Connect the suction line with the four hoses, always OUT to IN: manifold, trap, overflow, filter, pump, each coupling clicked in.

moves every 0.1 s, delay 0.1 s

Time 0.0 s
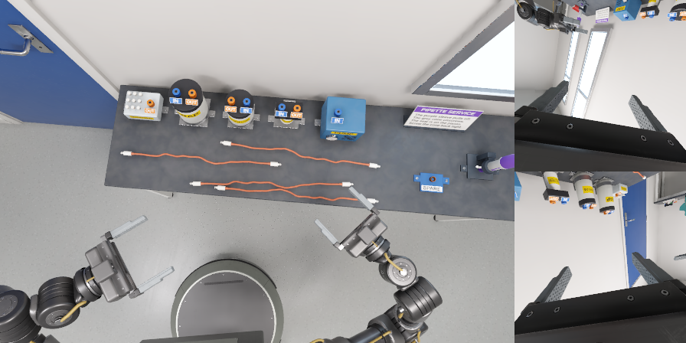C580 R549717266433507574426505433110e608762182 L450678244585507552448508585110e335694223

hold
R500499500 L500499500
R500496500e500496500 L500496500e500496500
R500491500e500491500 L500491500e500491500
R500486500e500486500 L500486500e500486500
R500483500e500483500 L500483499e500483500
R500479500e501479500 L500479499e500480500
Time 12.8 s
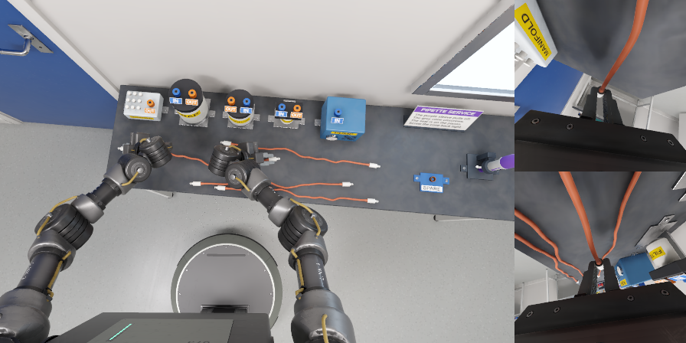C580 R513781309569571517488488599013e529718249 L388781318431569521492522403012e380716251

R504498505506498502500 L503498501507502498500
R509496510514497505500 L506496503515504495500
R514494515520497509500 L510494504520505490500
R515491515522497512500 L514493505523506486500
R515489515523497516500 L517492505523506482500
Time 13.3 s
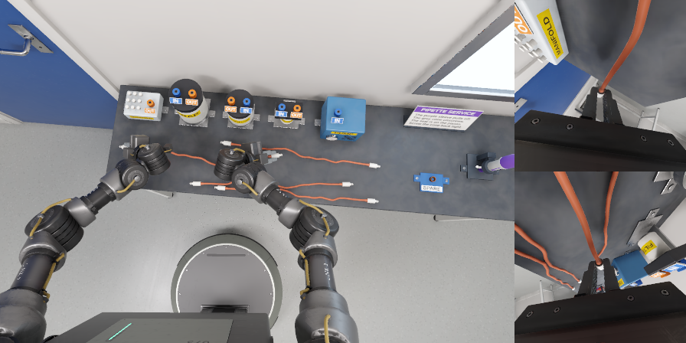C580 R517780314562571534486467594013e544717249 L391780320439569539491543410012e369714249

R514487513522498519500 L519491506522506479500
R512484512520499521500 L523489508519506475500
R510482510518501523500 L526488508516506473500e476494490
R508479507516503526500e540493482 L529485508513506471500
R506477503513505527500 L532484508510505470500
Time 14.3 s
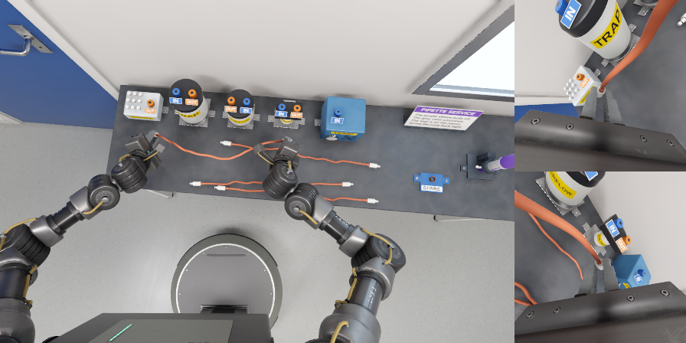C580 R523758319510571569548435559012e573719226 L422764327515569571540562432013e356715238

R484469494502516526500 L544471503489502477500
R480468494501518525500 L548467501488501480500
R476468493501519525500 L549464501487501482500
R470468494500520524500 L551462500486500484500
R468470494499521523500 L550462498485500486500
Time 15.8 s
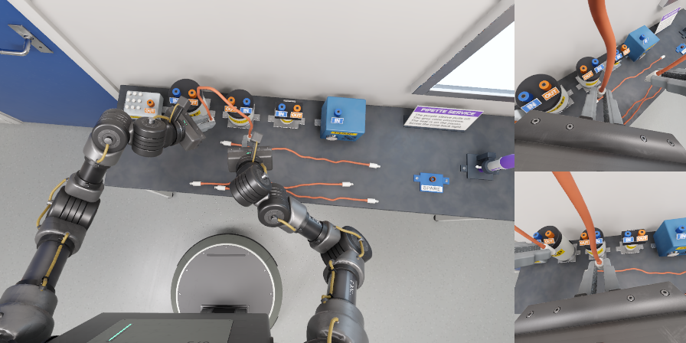C580 R496729313497571571600499505012e557721237 L468729326554573541560501420013e389707262

B501500501
L500500500 B506500509
B517500525
R499501502 L499501502 B528501543
R497502505 L497502504 B538502558
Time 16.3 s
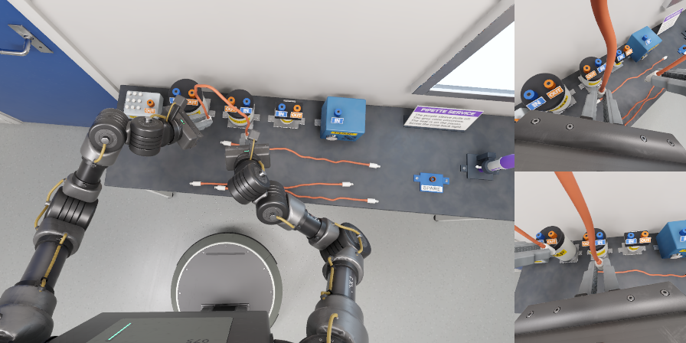C580 R487728320493570571599499511012e553721248 L459728331551573545565501424012e383707263

B544503566
L497501501 B548503569
R498500499 B546503566
L500499498 B540502559
B531502547
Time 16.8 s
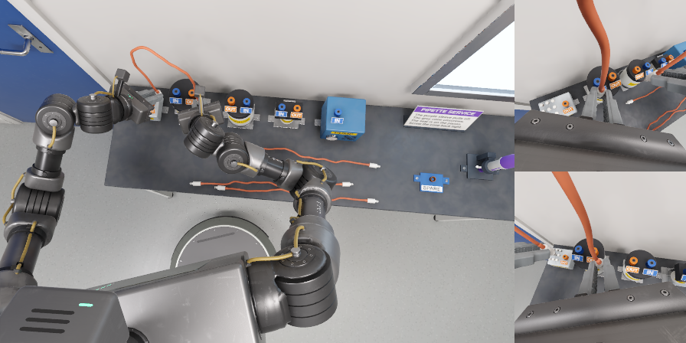C580 R452729344478571567595499532012e530721290 L422729349541573554580500440012e362707265

R502498498 B520501531
L502498498
R504498497 L504498498
hold
hold
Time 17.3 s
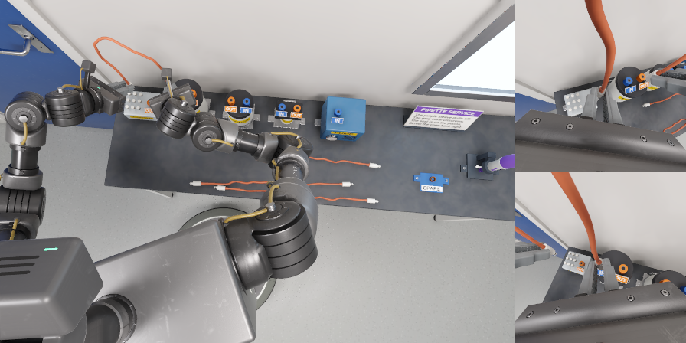C580 R441729349473571565592499539012e524721298 L411729352537573557584501446012e358707264

hold
hold
L499500500
hold
hold
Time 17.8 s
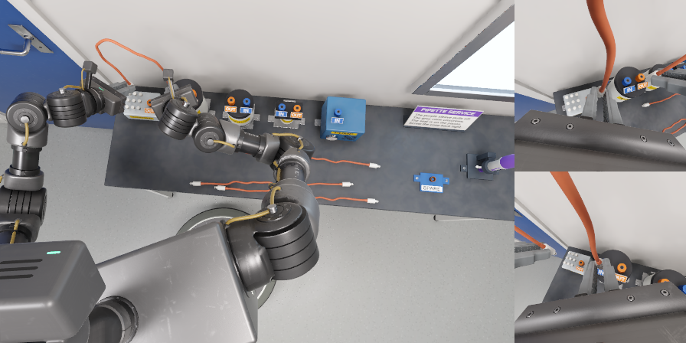C580 R440729350473571565592499539012e524721299 L410729352537573557584500446012e358707264

hold
hold
hold
hold
hold
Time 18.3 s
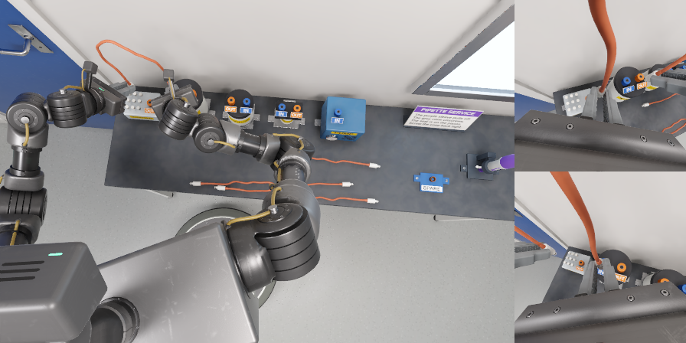C580 R440729350473571565592499539012e524721298 L410729352537573557584501446012e358707264

hold
hold
hold
hold
R499503502 L499516501500501499500
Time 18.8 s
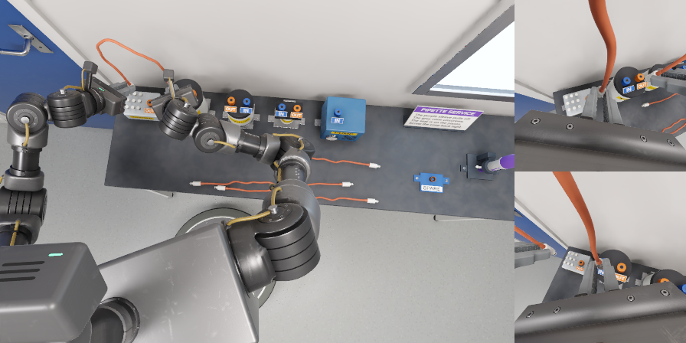C580 R440729350473571565592499539012e524721298 L410729352537573557584501446012e358707264

R498507505500499501500 L498533504500503498500
R497512508 L496550506500505499500
R496514509500499500500 L495559509501505500500
R496515511 L495562510502503501500
R496515510501500500500 L495559510502499501500
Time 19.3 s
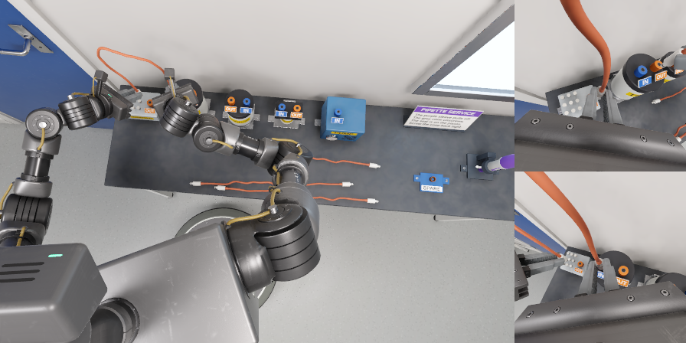C580 R438735354472571565592499540012e522724294 L409753355542573555580500440012e359713258

R496513508501501501500 L496550509501495501500
R498510506 L497538507500493500500
R498506503 L498520504
R499502500
hold
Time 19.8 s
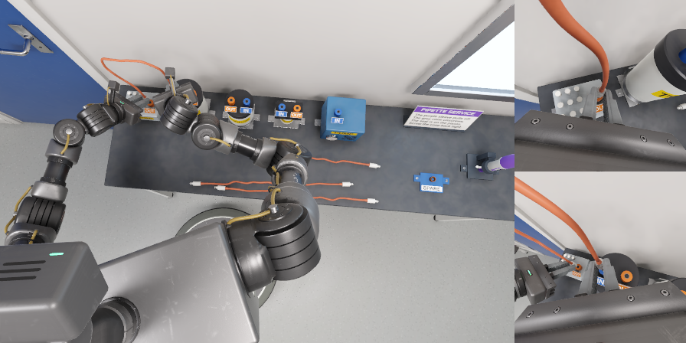C580 R437739356472570566592500539012e522724295 L407769358538572558584500445012e364716257

L500500500
hold
hold
hold
hold
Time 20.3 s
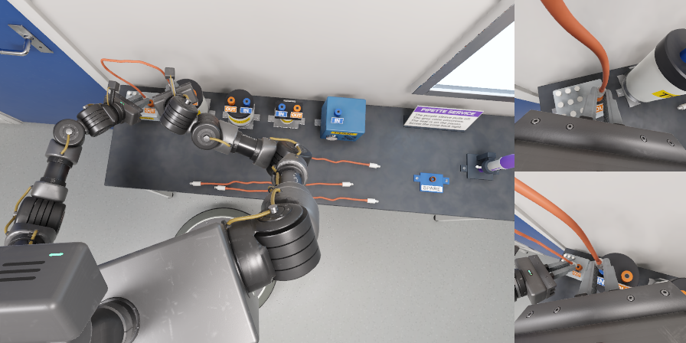C580 R437739356472570566592500539012e522723295 L407769358538572558584500445012e364716257

hold
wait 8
R501503500 L501503500501499499500
R502505500 L502506500
R502507500 L502507500
R501506500 L501505501
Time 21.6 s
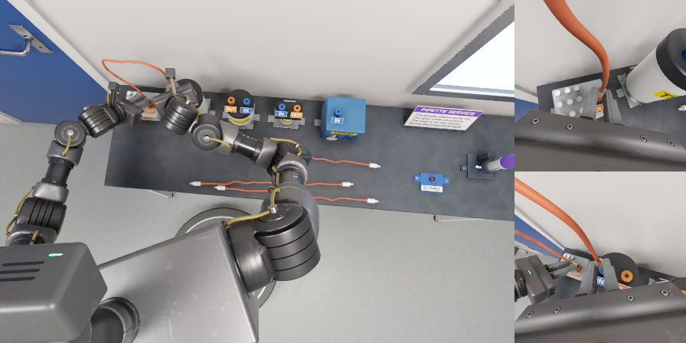C580 R438741356472570566592500539012e523724294 L408771358538572559584500446012e365716257

R500507500 L500507500
R500508501 L500509500499500500500
R500510501499500500500 L500510499
R501512502498500499500 L499513499498500501500
R500516503497500498500 L499517499496500501500
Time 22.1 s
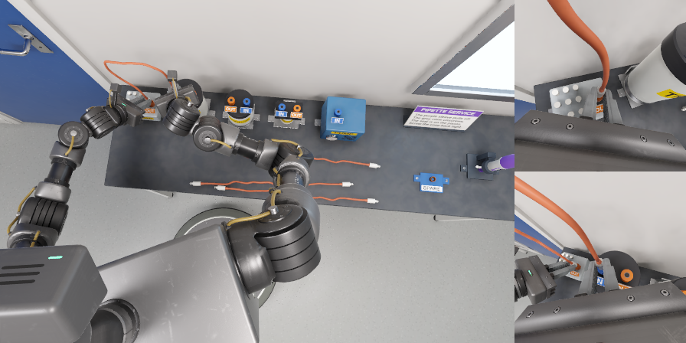C580 R438743356472570566592500539012e523724293 L408774359538571559584500446012e366716257

R500517504497501497500 L499519499
R501520505497500497500 L499523499495500501500
R501523506496500497500 L499526499
R501523505 L499524499494501502500
R501524505 L499523499
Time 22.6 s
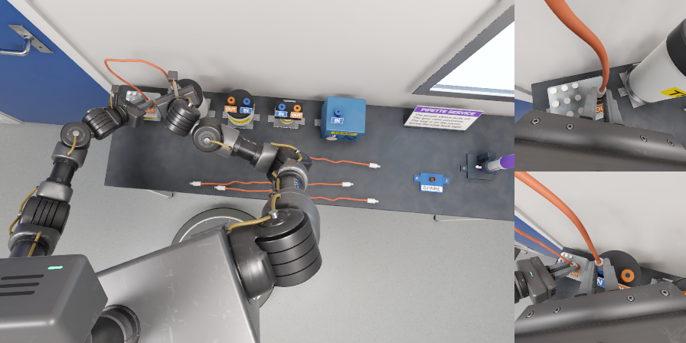C580 R438744357472569566592500539012e522724293 L408776359538571559584499446013e367715259

hold
R501522505
R501517503496500497500 L499517499495500501500
R501512502497500498500 L499512499497500501500
R501508500498500498500 L500507500498500501500
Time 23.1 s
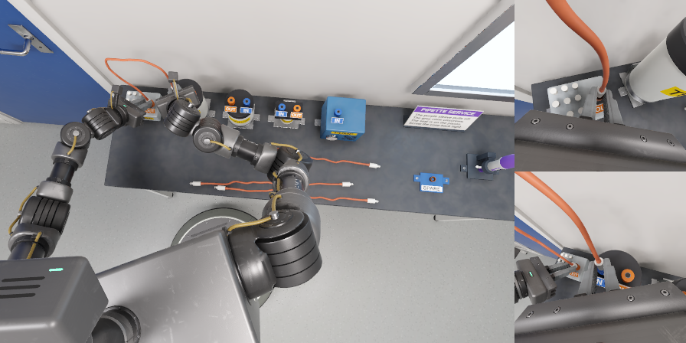C580 R438745357472569566592500539013e523724293 L408776359538571559584499446013e366716258

R501504499499500499500 L500502500499500501500
R501502498 L500499500500500500500
R501500498499500500500 L500497500
L500497500501500500500
hold
